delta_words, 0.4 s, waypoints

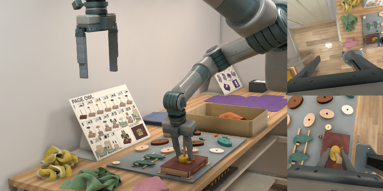R 149 616 1740, 17 94 28, 85 0 -52, 43. L -137 197 1329, 0 100 0, 55 0 83, 128. Base. Camera 680, -1 20 98, 100 3 0

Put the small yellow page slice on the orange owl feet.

R right 0 tipaway 0 open 15 L right 0 B500500500
